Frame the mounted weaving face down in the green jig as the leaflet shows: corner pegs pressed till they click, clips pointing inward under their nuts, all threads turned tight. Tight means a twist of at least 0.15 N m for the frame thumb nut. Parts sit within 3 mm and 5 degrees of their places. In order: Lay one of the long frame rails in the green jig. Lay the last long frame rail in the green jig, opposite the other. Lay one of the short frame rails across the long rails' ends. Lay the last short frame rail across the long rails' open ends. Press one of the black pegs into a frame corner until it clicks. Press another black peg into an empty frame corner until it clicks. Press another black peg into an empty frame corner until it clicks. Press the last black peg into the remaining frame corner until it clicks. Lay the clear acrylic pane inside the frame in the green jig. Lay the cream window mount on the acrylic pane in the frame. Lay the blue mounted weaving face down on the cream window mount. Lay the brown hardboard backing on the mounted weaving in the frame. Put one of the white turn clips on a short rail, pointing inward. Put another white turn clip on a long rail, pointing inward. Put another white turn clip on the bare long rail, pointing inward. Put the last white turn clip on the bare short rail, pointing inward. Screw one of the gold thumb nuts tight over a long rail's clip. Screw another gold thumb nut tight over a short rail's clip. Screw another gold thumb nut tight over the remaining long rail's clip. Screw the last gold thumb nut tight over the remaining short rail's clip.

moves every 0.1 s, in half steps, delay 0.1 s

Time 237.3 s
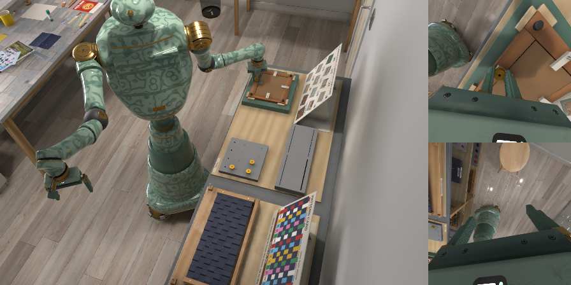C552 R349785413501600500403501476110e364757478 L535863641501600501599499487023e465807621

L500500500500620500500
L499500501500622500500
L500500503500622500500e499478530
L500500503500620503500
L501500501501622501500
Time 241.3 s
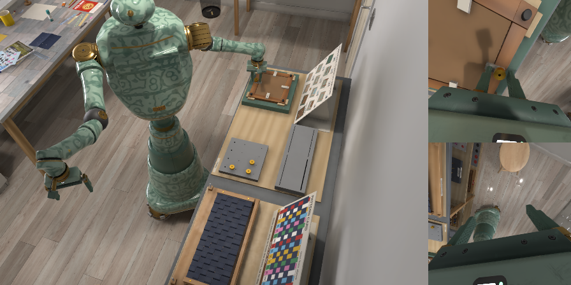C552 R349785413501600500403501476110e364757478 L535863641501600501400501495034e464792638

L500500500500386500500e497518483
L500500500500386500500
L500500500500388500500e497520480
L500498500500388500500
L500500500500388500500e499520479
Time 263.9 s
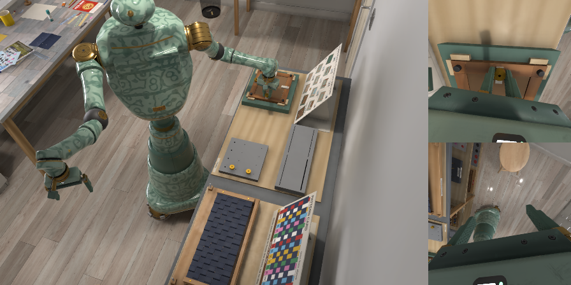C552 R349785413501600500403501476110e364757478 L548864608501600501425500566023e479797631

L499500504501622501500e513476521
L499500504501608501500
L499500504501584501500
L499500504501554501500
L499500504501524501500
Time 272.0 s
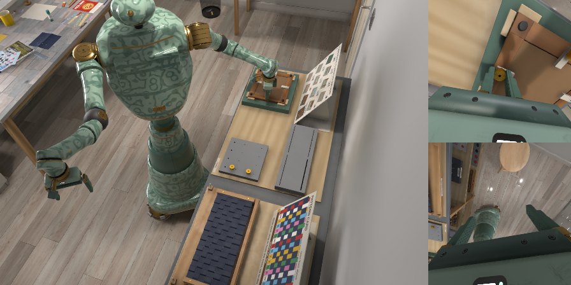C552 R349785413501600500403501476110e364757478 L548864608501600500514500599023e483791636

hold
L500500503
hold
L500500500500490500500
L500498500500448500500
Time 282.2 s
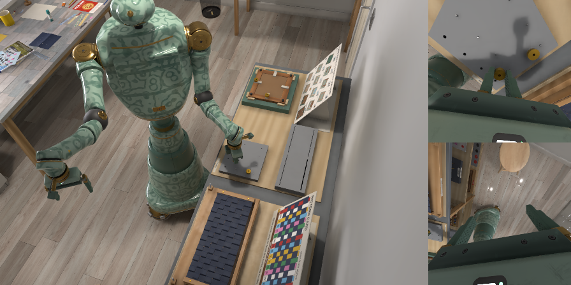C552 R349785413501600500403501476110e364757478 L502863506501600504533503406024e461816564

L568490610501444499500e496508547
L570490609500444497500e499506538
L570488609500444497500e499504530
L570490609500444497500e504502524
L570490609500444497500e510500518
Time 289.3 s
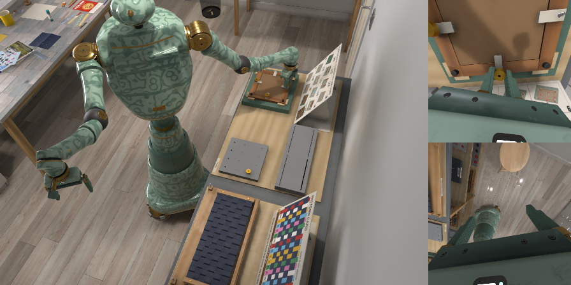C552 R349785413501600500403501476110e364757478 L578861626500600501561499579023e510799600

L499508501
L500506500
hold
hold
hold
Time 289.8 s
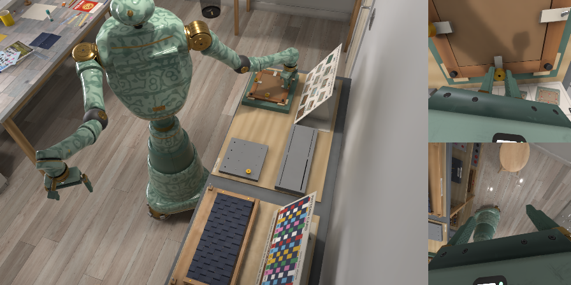C552 R349785413501600500403501476110e364757478 L578863626500600500561499579023e510798600

L500502500500548503500
L499502501499596501500
L499502501499616501500
L499502501499616501500
L499502501499616501500
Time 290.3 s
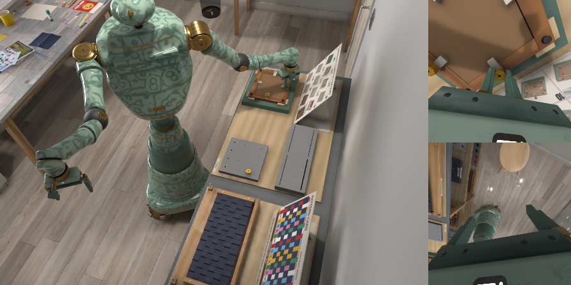C552 R349785413501600500403501476110e364757478 L578863626500600501599500516023e509798605

L499502501499616501500
L499502501499616501500
L499502501499618501500
L499502501499616501500
L499502501499618501500
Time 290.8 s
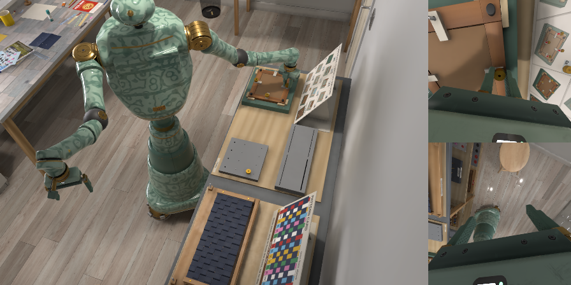C552 R349785413501600500403501476110e364757478 L578863626500600500562500422023e508796611

L499502501499618501500
L499502501499618501500
L499502501499616501500
L499502501499616501500
L497502503499616501500
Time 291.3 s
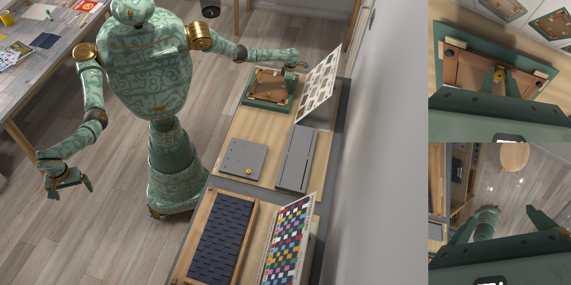C552 R349785413501600500403501476110e364757478 L578863626500600500461500408023e508793616

L497502503499618501500
L497502503500618500500
L497502503499618501500
L497502503499618501500
L499502504499616501500
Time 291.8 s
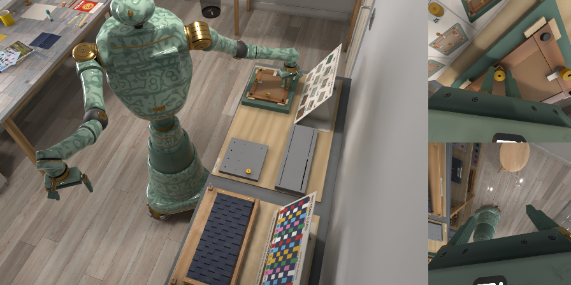C552 R349785413501600500403501476110e364757478 L578863626500600500400500490023e508790620

L499502504500618500500
L499502504500616500500
L500502503500616500500
L500502503499618501500
L500502503499616501500
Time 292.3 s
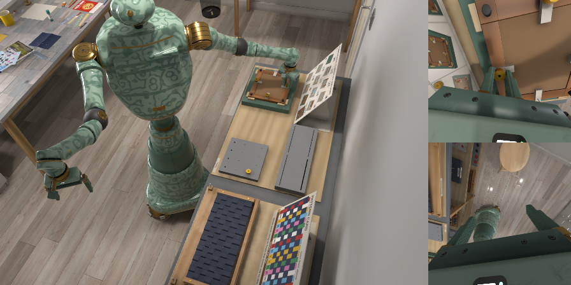C552 R349785413501600500403501476110e364757478 L578863626500600500444500583023e508787622

L500502503499612501500
L500502503500592500500
L500502503500570500500
L500502503500538500500
hold
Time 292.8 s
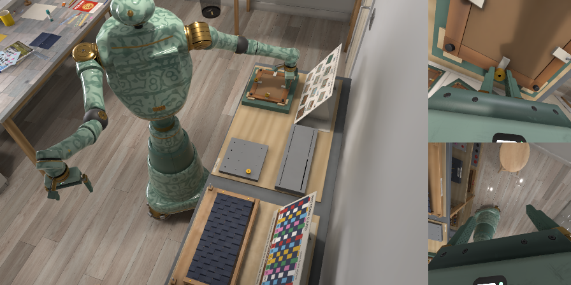C552 R349785413501600500403501476110e364757478 L578863626500600501513499599023e509786624

hold
hold
L500500500500500500500
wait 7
L500500500500500500510
hold
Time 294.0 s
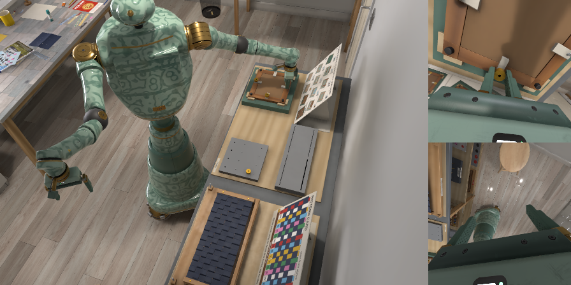C552 R349785413501600500403501476110e364757478 L578863626500600501514499599023e509786624

hold
hold
L500498500500488500500
L499500501500446500500
L500502503500404500500
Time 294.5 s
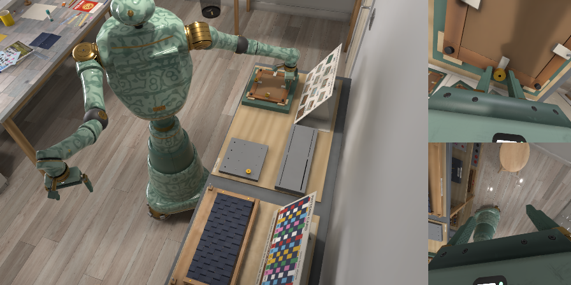C552 R349785413501600500403501476110e364757478 L578863626500600501506499600033e509786623

L499502501500384500500
L501500499501380499500
L500500500503380500500
L500500500503378500500
L500500500500378500500
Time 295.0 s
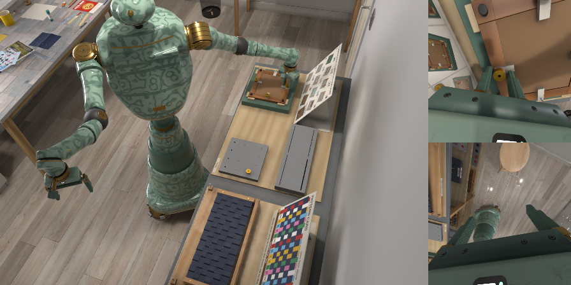C552 R349785413501600500403501476110e364757478 L578863626500600501416499554033e509788622

L500498500501380499500e497512489
L500498500503380500500
L500500500501378501500
L499500501500378500500
L500500500501380499500
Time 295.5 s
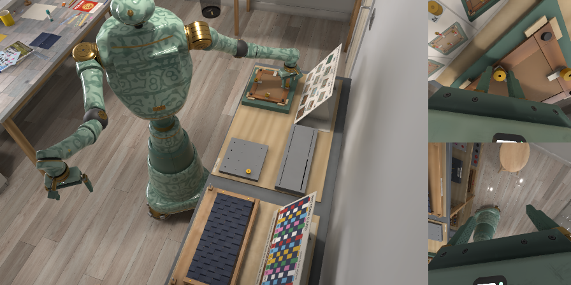C552 R349785413501600500403501476110e364757478 L578863626499600500413500450033e508790619

L500500500503378500500
L500498500501380501500
L500498500500382500500
L499500501501380499500
L500500500503380500500
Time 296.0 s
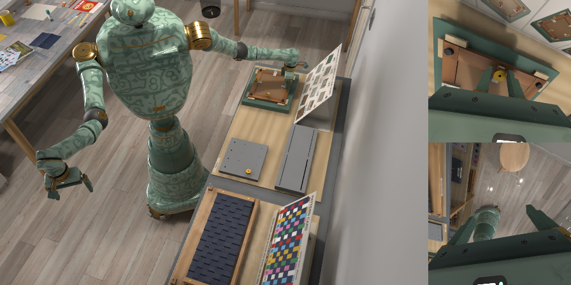C552 R349785413501600500403501476110e364757478 L578863626500600500505500400033e508792617

L499500499501378501500e501516479
L499500499500380500500
L499500501501378499500
L501498501503378500500
L500500500503380500500
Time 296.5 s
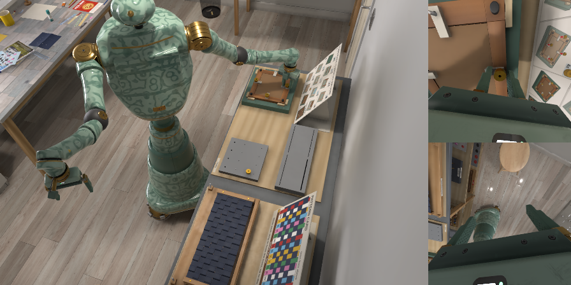C552 R349785413501600500403501476110e364757478 L578863626500600500592500460033e508796611

L501500499503380500500
L499500499501384499500
L500498500501408499500
L499500501500434500482
L500500500500464500500
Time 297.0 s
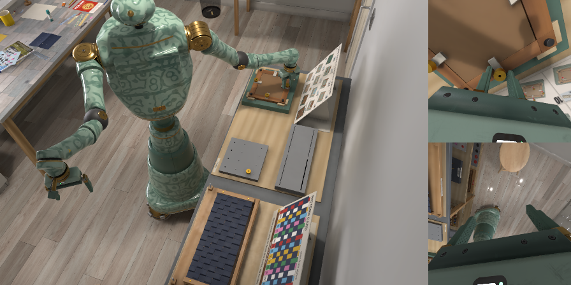C552 R349785413501600500403501476110e364757478 L578863626500600500585500552030e509798606

hold
hold
L500500500500512500500
L500500500500554500500
L500500500500596500500
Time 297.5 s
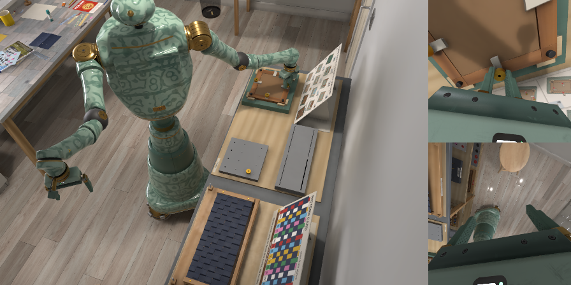C552 R349785413501600500403501476110e364757478 L578863626500600500584500554023e509798607

L499500501500616500500
L499500501499622501490
L499500501499622501500
L499500501499620501500
L499500501499620501500
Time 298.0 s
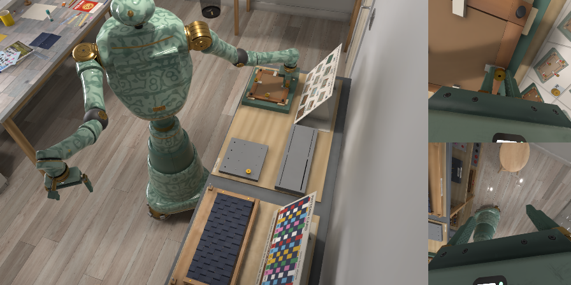C552 R349785413501600500403501476110e364757478 L578863626500600501589500454023e507795613

L499500501499622501500
L499500501499622501500
L499500501499620501500
L499500501499620501500
L499500501499622501500
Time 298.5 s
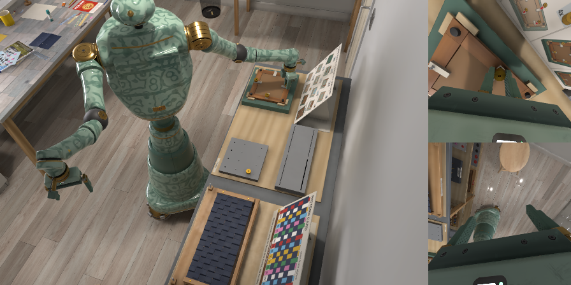C552 R349785413501600500403501476110e364757478 L578863626500600501499501400023e507793617

L499500501499620501500
L499500501499620501500
L499500501499620501500
L499500501499622501500
L499500501499620501500
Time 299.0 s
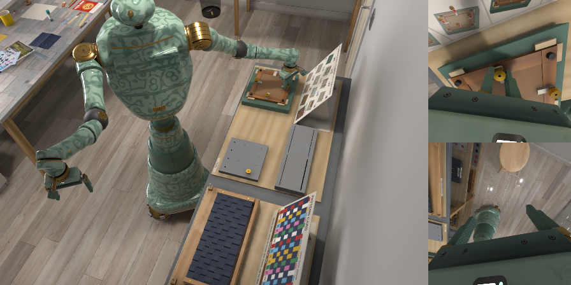C552 R349785413501600500403501476110e364757478 L578863626501600501411501455023e508790621

L499500501499622501500
L499500501499620501500
L499500501500620503500
L499500501500620503500
L499500501499622501500
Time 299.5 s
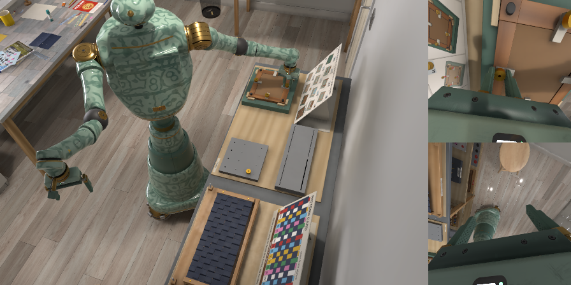C552 R349785413501600500403501476110e364757478 L578864626500600500420500559023e509787623

L499500501499620501500
L499500501499614501500
L499500501499596501500
L499500501500568500500
L499500501500536500500
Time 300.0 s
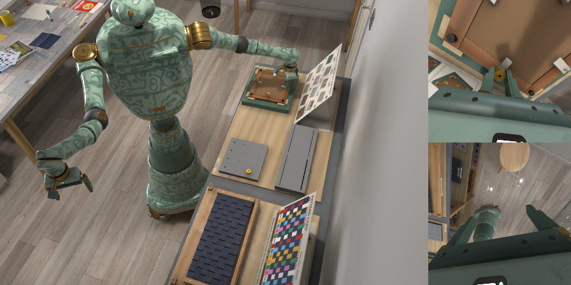C552 R349785413501600500403501476110e364757478 L578864626500600500504500600023e509785624

hold
hold
L499500501500500500511
hold
L500500503500490500500
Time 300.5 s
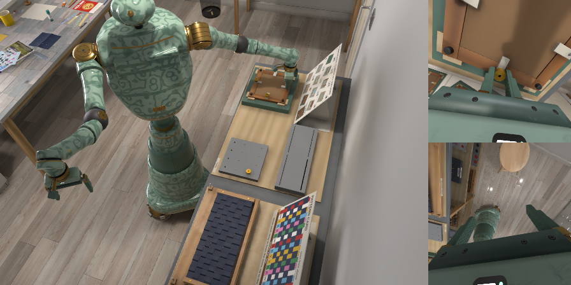C552 R349785413501600500403501476110e364757478 L578864626500600501514499599034e509785624

L501498501500450500500e501506490
L501498499500406500500
L500500500501384501500
L499500501501378501500
L500498500503378500500
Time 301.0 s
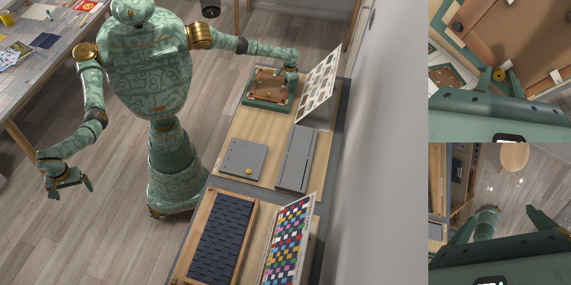C552 R349785413501600500403501476110e364757478 L578864626500600500449500586034e509787622

L499500499503380500500
L500500500501378499500
L500500500501378499500
L500498500500380500500
L500498500500380500500
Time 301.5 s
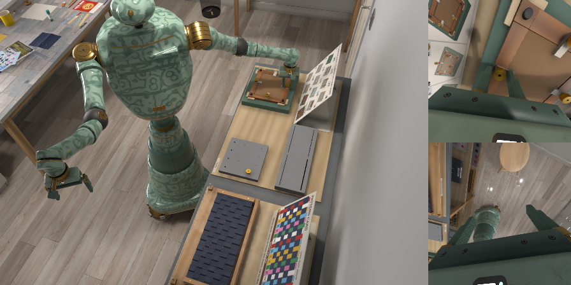C552 R349785413501600500403501476110e364757478 L578864626500600500400500493034e508788621

L500500500501382501500e500512486
L500500500501380501500
L499500501503378500500
L499500501503380500500
L499500499500380500500
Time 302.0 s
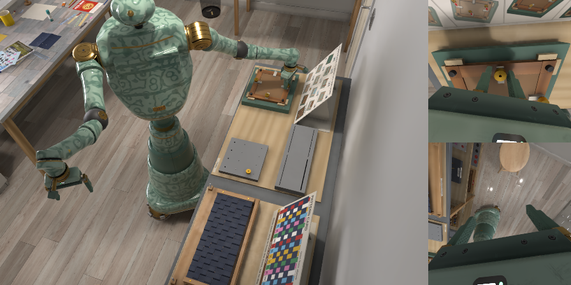C552 R349785413501600500403501476110e364757478 L578864626500600501461501408034e508791618

L500498500500380500500
L500498500503380500500
L500500500503380500500
L500500500501380499500
L500500500500380500500
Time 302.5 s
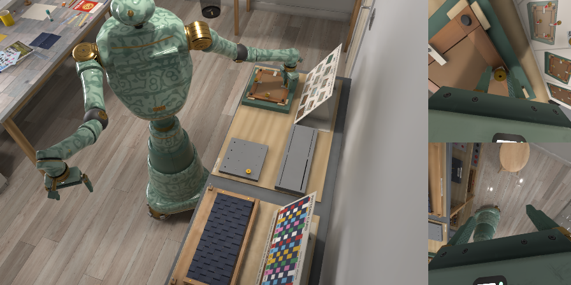C552 R349785413501600500403501476110e364757478 L578864626500600501564501423034e508794615

L499500499501380501500
L500500500503378500500e503514472
L500500500503378500500
L500500500501386499500
L500498500501406499500
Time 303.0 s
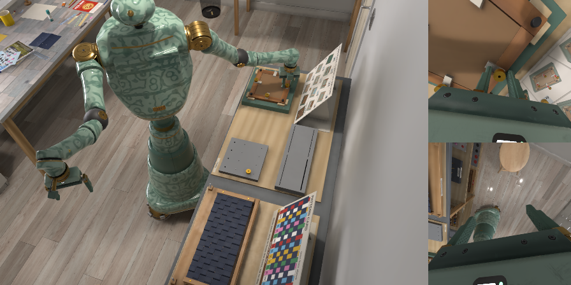C552 R349785413501600500403501476110e364757478 L578864626499600500598501522034e509797608

L499500499500428500482
L500498500501462501500
hold
hold
L500498500501508499500
